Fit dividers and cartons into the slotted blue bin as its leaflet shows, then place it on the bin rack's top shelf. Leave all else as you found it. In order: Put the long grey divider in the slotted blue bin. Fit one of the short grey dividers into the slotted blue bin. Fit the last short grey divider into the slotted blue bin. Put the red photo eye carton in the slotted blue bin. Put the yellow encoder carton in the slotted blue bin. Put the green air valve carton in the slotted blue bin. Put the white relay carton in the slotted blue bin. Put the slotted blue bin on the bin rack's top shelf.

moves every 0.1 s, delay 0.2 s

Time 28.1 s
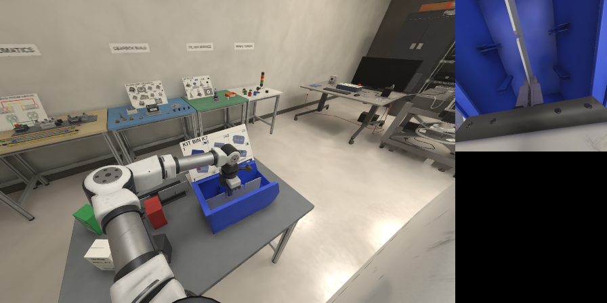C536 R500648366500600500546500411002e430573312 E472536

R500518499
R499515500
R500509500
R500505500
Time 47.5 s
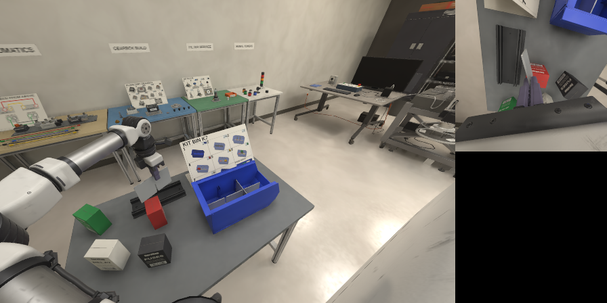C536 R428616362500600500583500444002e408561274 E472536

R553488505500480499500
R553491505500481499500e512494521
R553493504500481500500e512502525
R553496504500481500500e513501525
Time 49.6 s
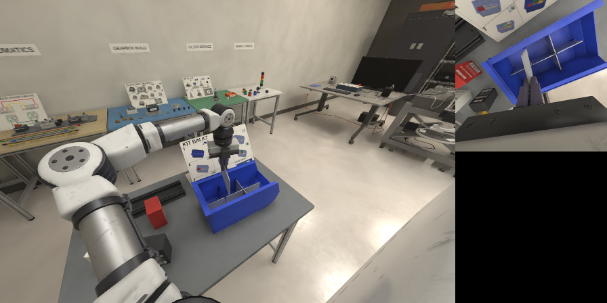C536 R495609367500600500597500525002e430552304 E472536

R498530499500492501500
R498526499500488500500
R498519499500486500500
R498516499500488500500
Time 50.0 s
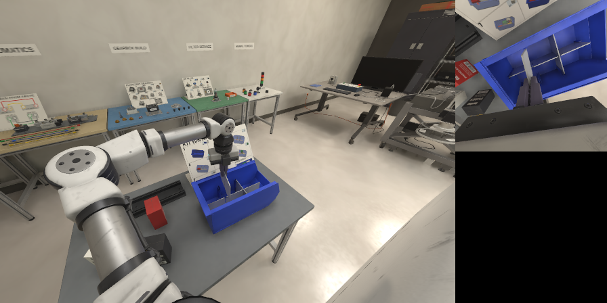C536 R494619367499600499595501530002e429556305 E472536

R499517500500493500500
R500519500500497500500
R500519500
R500520500
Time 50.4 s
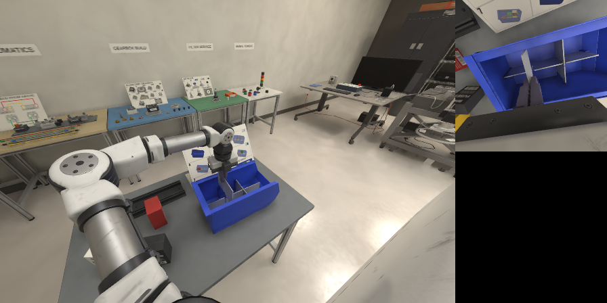C536 R493626366499600500589501545002e429558306 E472536

R500520500
R500518500
R500515500
R500511500
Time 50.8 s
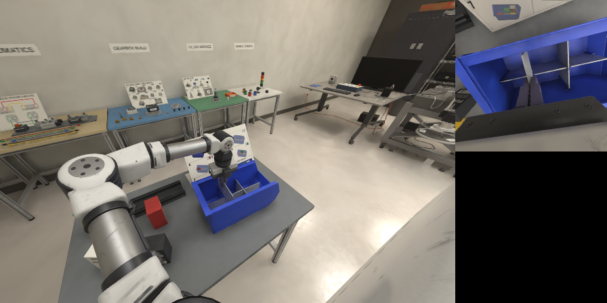C536 R494634366499600499589501545002e429562307 E472536

hold
hold
R500503499
R500498499
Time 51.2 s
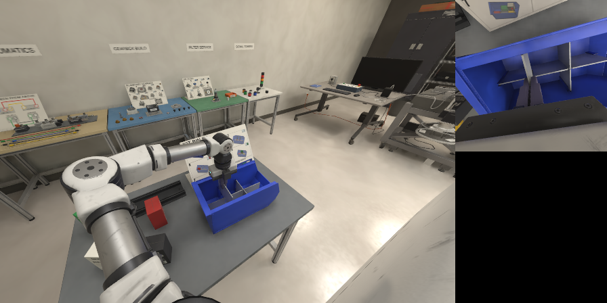C536 R494636367500600499589500545002e429563308 E472536

R500493499
R500490499
R500492500
hold
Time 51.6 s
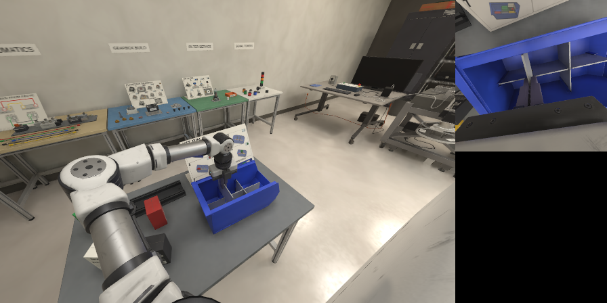C536 R494635366499600499589501545002e429562307 E472536

hold
hold
hold
hold
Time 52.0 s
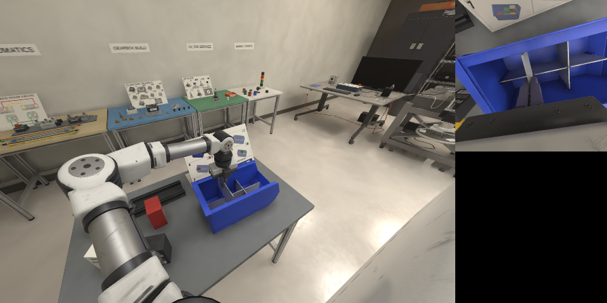C536 R494633366499600499589501545002e429561307 E472536

hold
R498502499
R497505498
R498508499
R500509500
R500510500
R500512500
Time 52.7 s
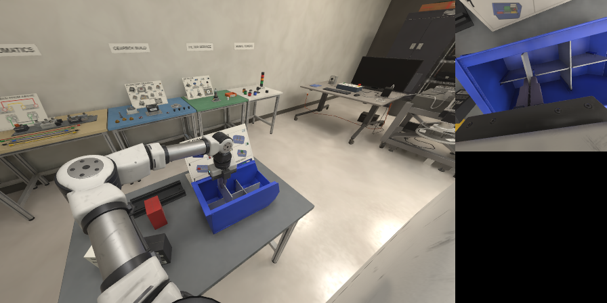C536 R493635366499600500589501545002e428562307 E472536

R499512500
hold
hold
R499506500
R499501500
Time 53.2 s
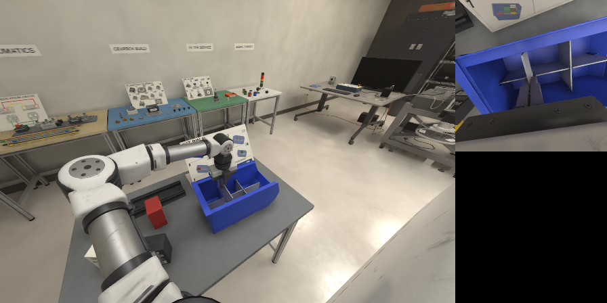C536 R493636367499600501589501545002e428562307 E472536

R499496500
R500493500
R500493500
hold
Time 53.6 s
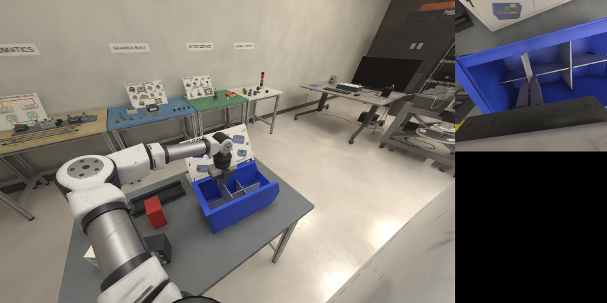C536 R493634366499600499589501545002e428562306 E472536

hold
hold
R503502501
R505504502
R504507502
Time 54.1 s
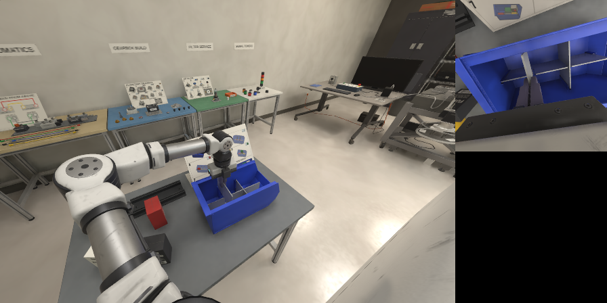C536 R493633366499600499589501545002e428561306 E472536

R501509501
R500510500
R500510500
hold
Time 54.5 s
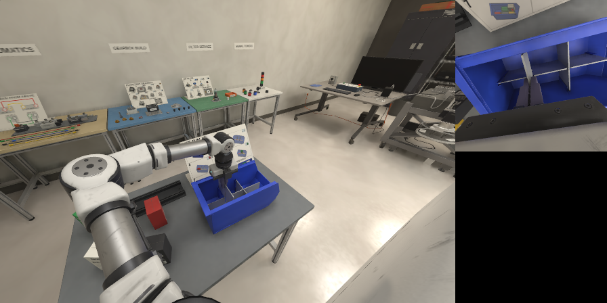C536 R494636367499600499589501545002e429562308 E472536

hold
hold
R500507499
R500515500
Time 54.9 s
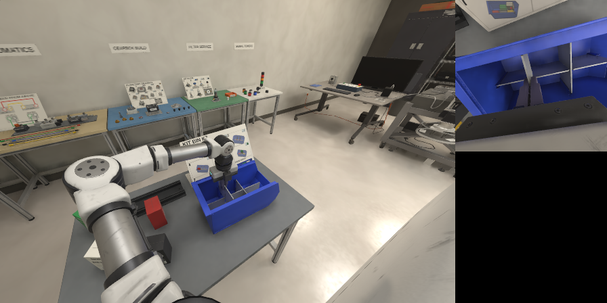C536 R494638367499600499589501545002e429563308 E472536

R500524500
R500527500
R500529499
R500528500
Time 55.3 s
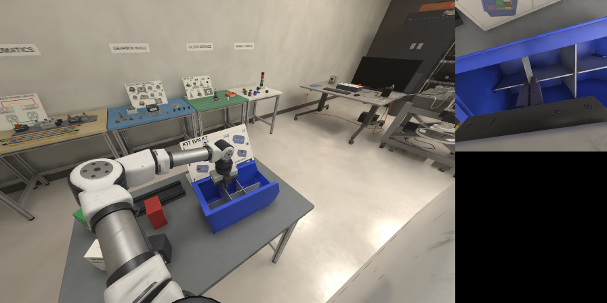C536 R494645367499600499589501545002e429566309 E472536

R500523500
R500516500
R500508500
hold
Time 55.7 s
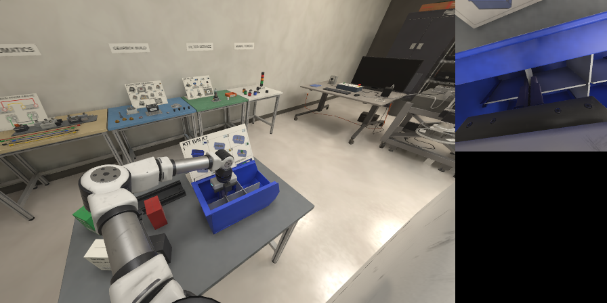C536 R494655367500600499589501546002e429572310 E472536

hold
R500504500499500500528
hold
hold
hold
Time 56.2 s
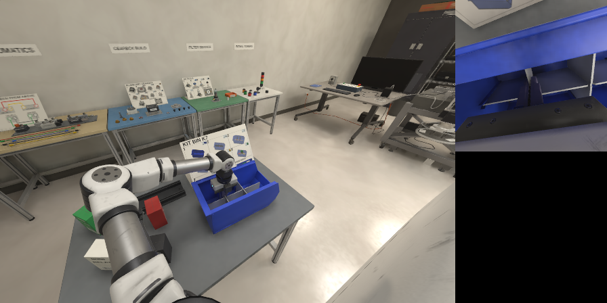C536 R494656367498600501589501546002e430572311 E472536

R501502500
hold
R500497499
R500489500
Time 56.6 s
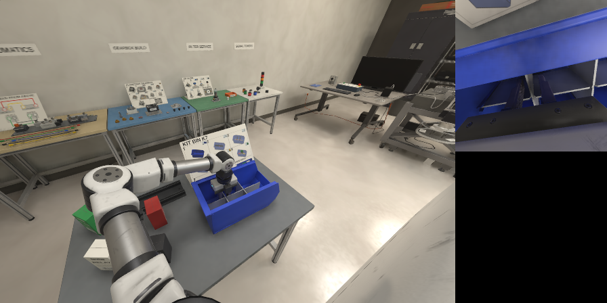C536 R494657367499600500589501546030e430572311 E472536

R500478500e497492496
R500462501
R499450501
R498443500500501499500
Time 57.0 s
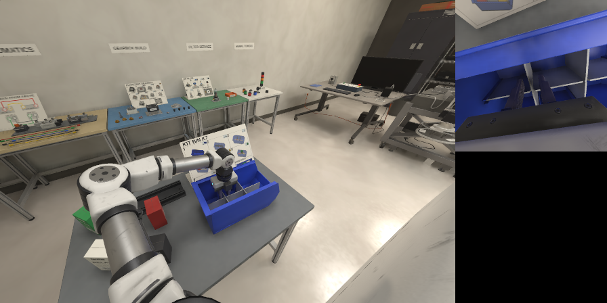C536 R494651366499600500589501546030e429571310 E472536

R495443499500503499540
R484456496500509500540
R472472493499515500540
R465489491499519500540
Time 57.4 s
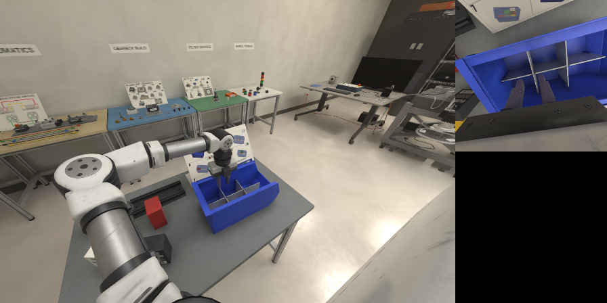C536 R493629366500600500590500543030e428561306 E472536

R463498491500520500540
R463503491500521500540
R463503491500521500530
R463503491500521500500
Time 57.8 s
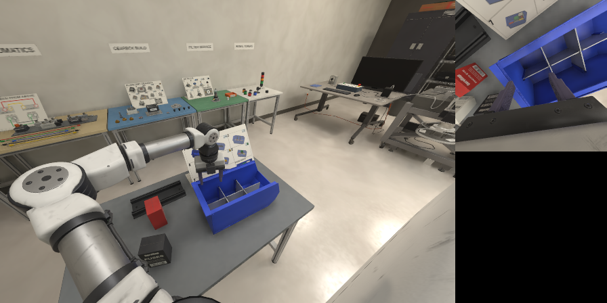C536 R479624363499600500598501518077e421559297 E472536

R463502491500520500500
R463502491500520500500
R463502491500520500500
R463503491500521500500
